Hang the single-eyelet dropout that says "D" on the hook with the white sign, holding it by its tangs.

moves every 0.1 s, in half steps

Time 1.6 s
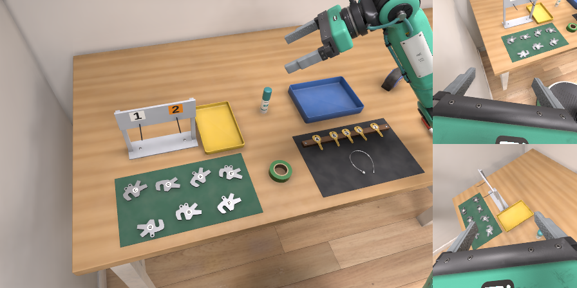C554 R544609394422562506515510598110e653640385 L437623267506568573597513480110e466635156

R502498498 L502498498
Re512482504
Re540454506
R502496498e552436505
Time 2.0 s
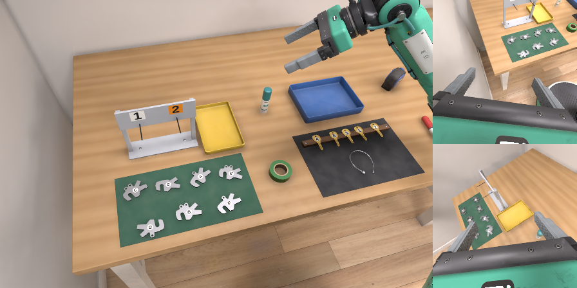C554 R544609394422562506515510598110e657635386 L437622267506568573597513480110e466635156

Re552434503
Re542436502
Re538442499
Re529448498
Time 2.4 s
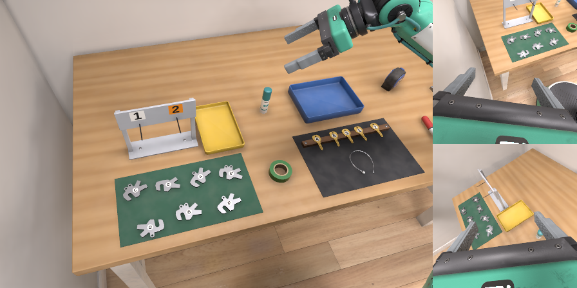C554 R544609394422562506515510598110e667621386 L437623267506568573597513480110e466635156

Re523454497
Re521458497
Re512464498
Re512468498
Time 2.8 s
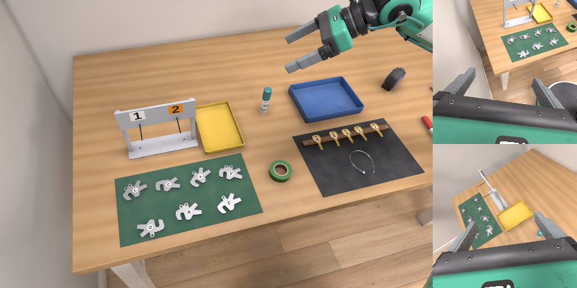C554 R544609393422562506515510598110e672612385 L438623267506568573597513480110e466635156

Re506472499
Re506476499
hold
hold
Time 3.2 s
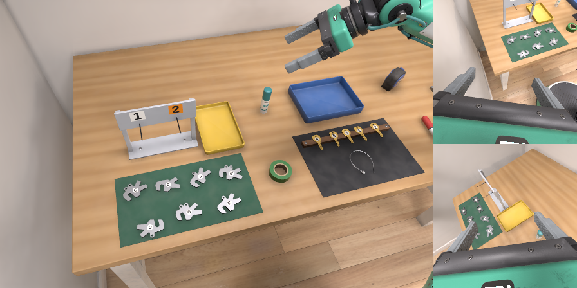C554 R544609393422562506515510598110e674607385 L438622267506568573597513480110e466635156

hold
hold
R490506488
R477516475500498498492
R460530456501496494500e457510520
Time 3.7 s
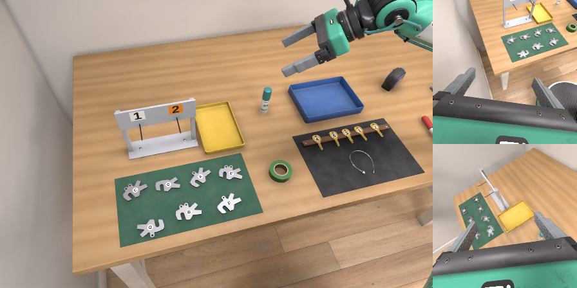C554 R541611391422563505514510598102e672608386 L438622267506568573597513480110e466635156

R446540440503496492495
R439544431503496492500
R437546431501494492494
R437546432501494492500
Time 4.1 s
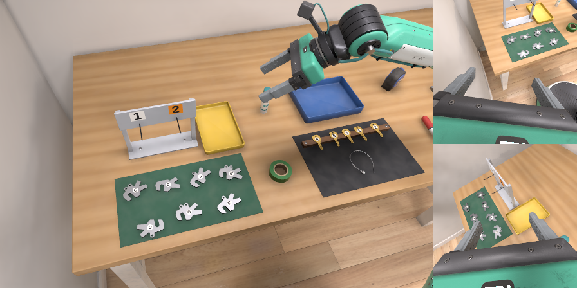C554 R528620378426567503511507599091e657612391 L437623267506568573597513480110e466635156

R437548431501494492494
R439548431501494492500
R437548431503494492495e406522509
R437548432503496492500
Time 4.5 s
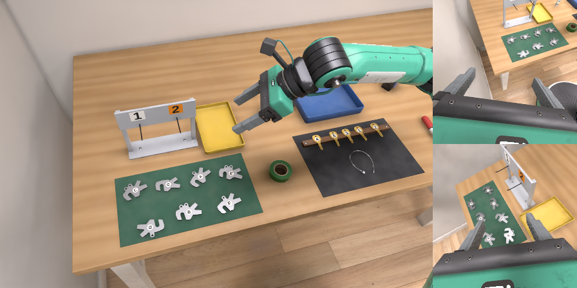C554 R514631363430571501507506600080e637618394 L437623267506568573597513480110e466635156

R437548434501496492494
R437550434501494492500
R439550435503494492495
R439548435503494492500
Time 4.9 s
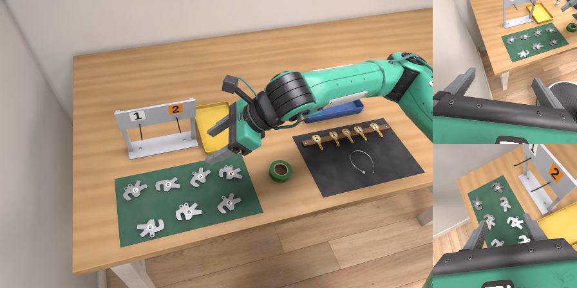C554 R500642349435576500504503600069e615623392 L437623267506568573597513480110e466635156

R441548435501494492495
R440548437501494492500
R442550439501494492495e416518468
R442550441501494492500e418516464
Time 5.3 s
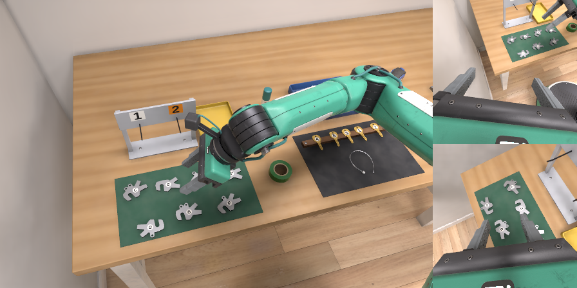C554 R486653335440580498499502600059e596628386 L437623267506568573597513480110e466635156

R443548444503496494496e423518461
R445550446503496494500
R446552450501494492500
R449550459501494492500
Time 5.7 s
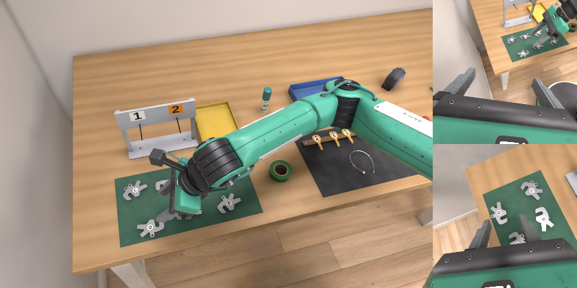C554 R473665323445583497495501600055e580632377 L437623267506568573597513480110e466635156

R456546466501496494500
R471534478501496496500
R483524490500498498497
R494510497
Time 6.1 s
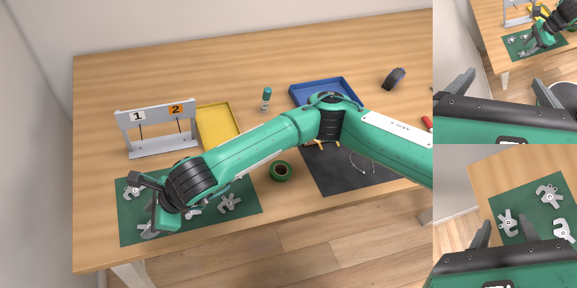C554 R466673318448586496493500600052e572635371 L437623267506568573597513480110e466635156

R500502500500500500500
hold
hold
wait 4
R506496501
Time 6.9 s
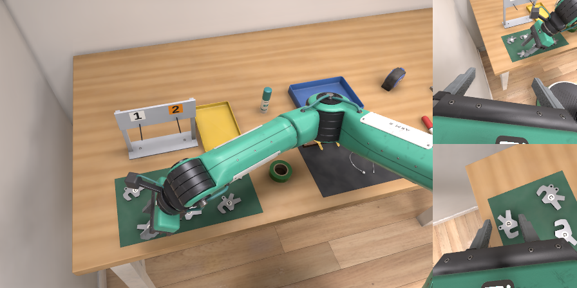C554 R465674318449586496492500600052e572635371 L437623267506568573597513480110e466635156

hold
R504496501
hold
hold
R498506498500500500497
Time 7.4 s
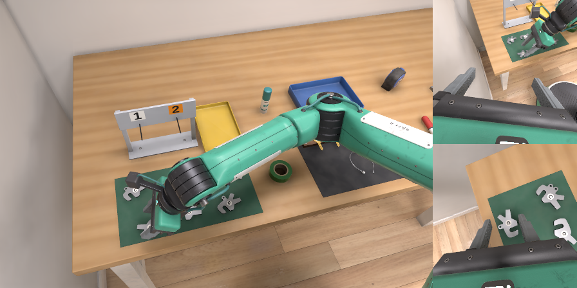C554 R466673318449586496493500600052e572635371 L437623267506568573597513480110e466635156

R492514497
R486524496502500500497
R484528498502500500494
R486526498
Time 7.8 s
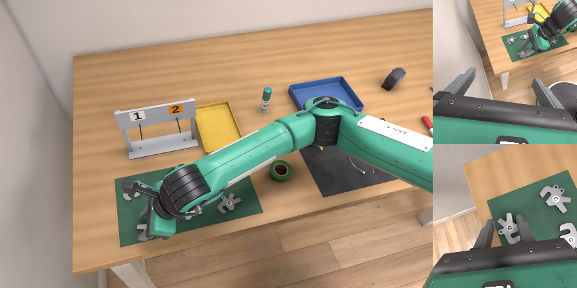C554 R463678317449586496492500600043e570637368 L437623267506568573597513480110e466635156

R490522499
R494514497
R498506500
R500500500
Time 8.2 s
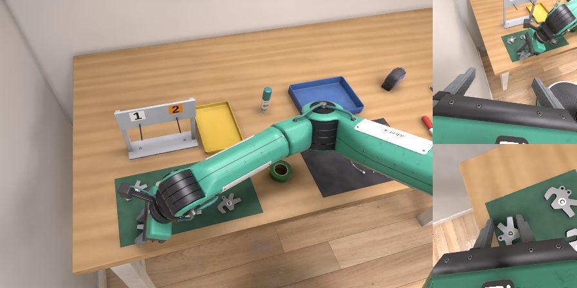C554 R461682317449586497492500600043e569638367 L437623267506568573597513480110e466635156

hold
R502498500500500502460
R502498500500500500460
R504498501500500500460
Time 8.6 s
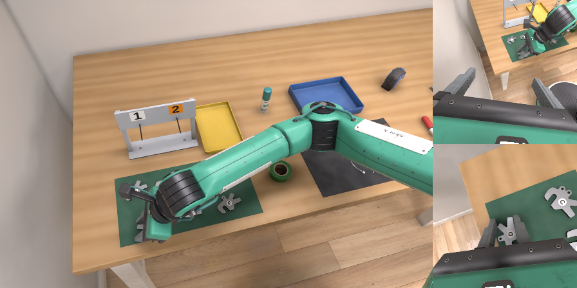C554 R461682317449586496492500600031e569639367 L437623267506568573597513480110e466635156

R502498500500500500490
R502498500500500500490
R502498500500500500490
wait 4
R504488501500498500500
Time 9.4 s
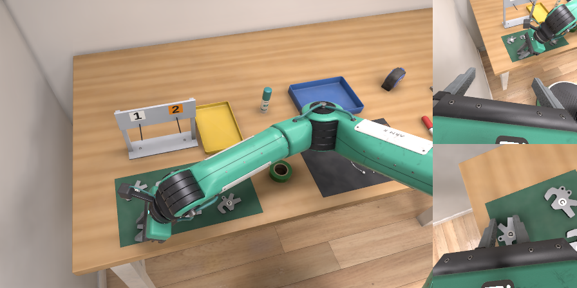C554 R461682317449586496492500600031e569638367 L437623267506568573597513480110e466635156

R504478503501494496500
R503464507503486490500
R505454509506476485500
R507452511509472481500
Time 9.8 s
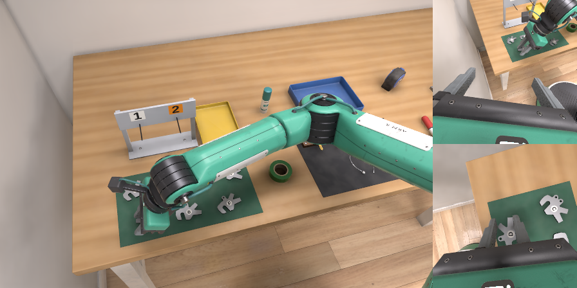C554 R461674318457590493479497598031e567633368 L437623267506568573597513480110e466635156

R508460513509470479500
R508468515509470477500
R508474515507470477500
R508478515507470477500
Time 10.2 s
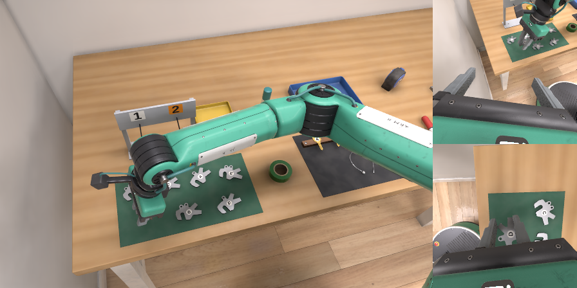C554 R462668322475596492457497590031e562624366 L437623267506568573597513480110e466635156

R508478515509470479500
R508480517509470479500
R508484517509470479500
R508484517509470479500
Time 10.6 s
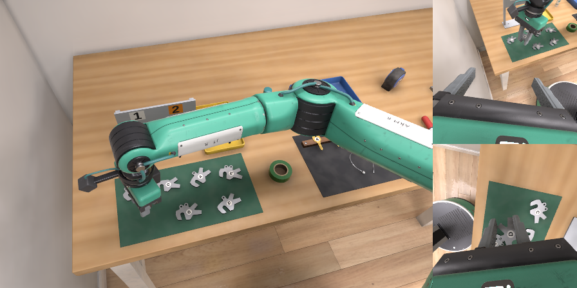C554 R463665325492600494438500578031e556617362 L437623267506568573597513480110e466635156

R508486517509468479500
R508486517509470479500
R510488518509470479500
R508488517509470479500
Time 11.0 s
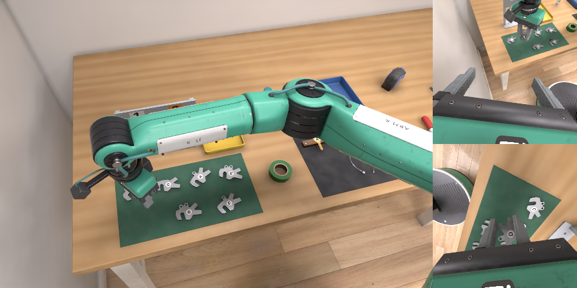C554 R465662329509600501422507562031e550612356 L437623267506568573597513480110e466635156

R508490517511470477500
R508490517511470477500
R508488517509470479500
R508490517509470479500
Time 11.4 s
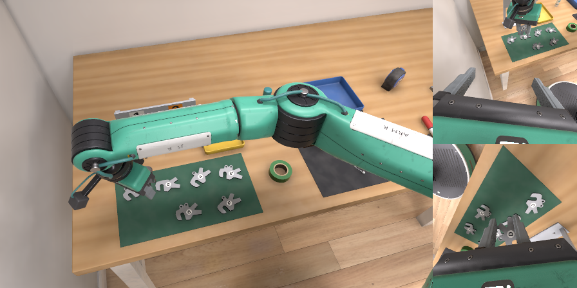C554 R465661333525596512412517544031e544608347 L437623267506568573597513480110e466635156

R507490519509470479500
R507490519509470479500
R507492519509468479500
R508492517509468479500
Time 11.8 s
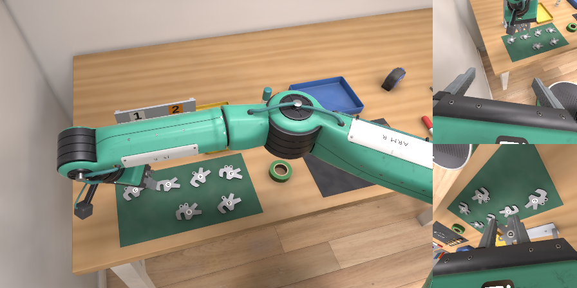C554 R466659337536590525408530524031e540605339 L437623267506568573597513480110e466635156

R506492517509470479500
R507492519511470479500
R507492519511470479500
R507492519509470479500
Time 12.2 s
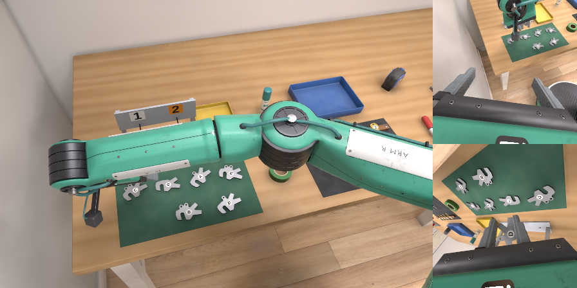C554 R467658341543581540410544506031e537604332 L437623267506568573597513480110e466635156

R505494519509470479500
R505494519509470479500
R507494519509470479500
R507494519509470479500
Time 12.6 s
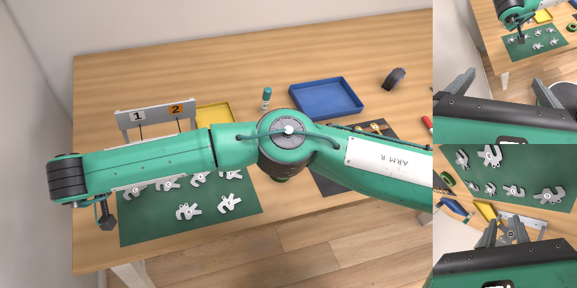C554 R467657346544571555419558490031e535604328 L437623267506568573597513480110e466635156

R507494521509468479500
R507494519509470479500
R505494519509470479500
R505494519509470479500
